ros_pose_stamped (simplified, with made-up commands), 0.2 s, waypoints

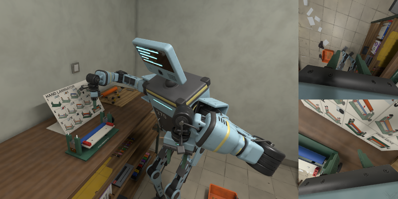R 408 -467 140, 2 -1 -100, -31 -95 0, 57. L 380 338 221, 0 0 -100, 51 -86 0, 48. Base. Camera 799 666 719, -57 -71 -41, -79 61 5
right_pose: {position: {x: 0.4080, y: -0.4674, z: 0.1397}, orientation: {x: 0.988, y: -0.157, z: 0.009, w: 0.002}}
right_gripper: {position: 0.0575}
left_pose: {position: {x: 0.3798, y: 0.3378, z: 0.2206}, orientation: {x: 0.965, y: 0.264, z: 0.000, w: 0.001}}
left_gripper: {position: 0.0482}
base: {forward: 0.0000, left: 0.0000, turn_left: 0.000}

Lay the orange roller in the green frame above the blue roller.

right_pose: {position: {x: 0.3579, y: -0.5043, z: 0.1277}, orientation: {x: 0.995, y: -0.096, z: 0.005, w: 0.002}}
left_pose: {position: {x: 0.3797, y: 0.3378, z: 0.2206}, orientation: {x: 0.965, y: 0.264, z: 0.000, w: 0.000}}
